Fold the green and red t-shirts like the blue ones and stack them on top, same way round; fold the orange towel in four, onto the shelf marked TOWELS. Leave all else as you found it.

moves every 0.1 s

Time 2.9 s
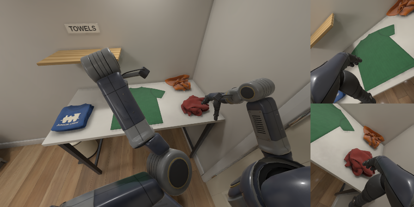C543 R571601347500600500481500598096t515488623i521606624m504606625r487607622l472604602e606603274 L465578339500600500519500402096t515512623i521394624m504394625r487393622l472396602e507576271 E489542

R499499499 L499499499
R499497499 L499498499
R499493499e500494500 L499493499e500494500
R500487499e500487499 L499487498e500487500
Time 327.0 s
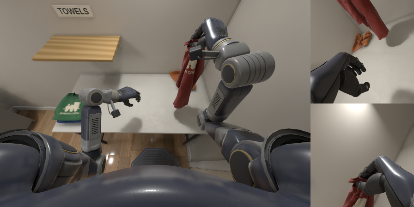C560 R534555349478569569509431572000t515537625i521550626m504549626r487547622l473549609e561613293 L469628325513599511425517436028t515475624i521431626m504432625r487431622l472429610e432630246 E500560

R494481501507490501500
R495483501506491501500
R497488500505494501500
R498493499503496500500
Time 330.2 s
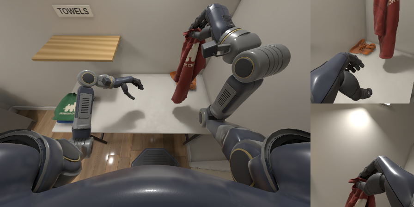C560 R531546350465560572499423564000t515537625i521550626m504549626r487547622l473549609e562612295 L474616335554581476446512417060t515490624i521416626m504416625r487416622l473413609e417623263 E500560

L507489510488494487500
L507489510489493487500
L508489509491492487500
L510489509493491486500e505503498
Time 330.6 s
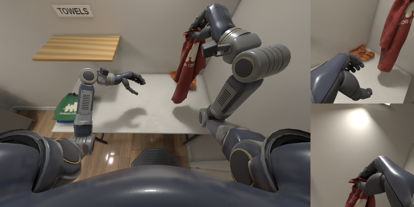C560 R531546350465560572499423564000t515537625i521550626m504549626r487547622l473549609e562612295 L477611340572564472457509410060t515490624i521416626m504416625r487416622l473413609e418622266 E500560

L512489508494490486500
L514489509494490486500
L516488509493490486500
L517489509493490486500
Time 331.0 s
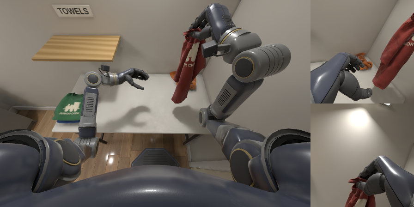C560 R531546350465560572499423564000t515537625i521550626m504549626r487547622l473549609e562612295 L484606345587544478473507404060t515490624i521416626m504416625r487416622l473413609e422624264 E500560

L518489509494490486500
L519488508494490486500
L518489507494491487500
L516491506495492489500
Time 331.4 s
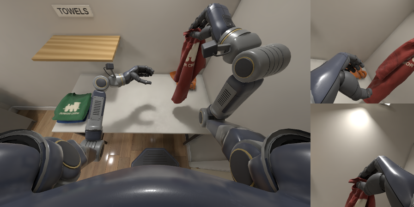C560 R531546350465560572499423564000t515537625i521550626m504549626r487547622l473549609e562612295 L492600349596524488487502401060t515490624i521416626m504416625r487416622l473413609e428627261 E500560

L512494504497494492500
L508496502498496495500
hold
hold
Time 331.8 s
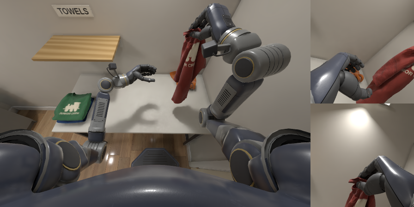C560 R531546350465560572499423564000t515537625i521550626m504549626r487547622l473549609e562612295 L495599350598518492492500400060t515490624i521416626m504416625r487416622l473413609e430628260 E500560

hold
R499499499500499500500 L499498499t500495500i500504500m500505500r500505500l500505500
R499499499500497500500 L499497499
R498499499500493500500 L498496499500501499500i500504500r500504500
R497499499500490500500 L497494498t501493500i500503500m500501500
